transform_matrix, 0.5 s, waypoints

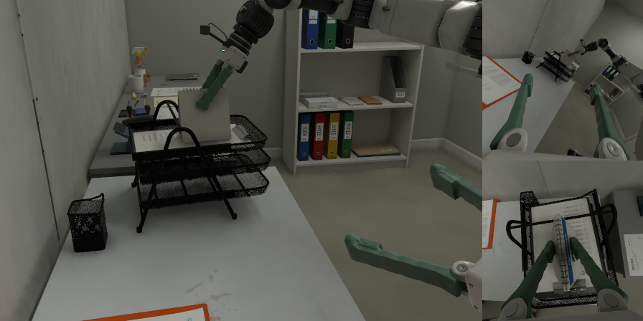R 699 -566 284, 58 7 -81, 13 -99 1, 32. L 518 163 321, 34 -94 -7, -85 -33 40, 124. Camera 761 580 561, -13 -92 -36, -99 15 -1
right matrix: 0.804 0.126 0.581 0.699 0.106 -0.992 0.069 -0.566 0.585 0.006 -0.811 0.284; gripper: 0.032
left matrix: 0.399 -0.853 0.336 0.518 0.076 -0.335 -0.939 0.163 0.914 0.401 -0.069 0.321; gripper: 0.124

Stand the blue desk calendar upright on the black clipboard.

right matrix: 0.804 0.125 0.581 0.698 0.105 -0.992 0.069 -0.567 0.585 0.006 -0.811 0.280; gripper: 0.000
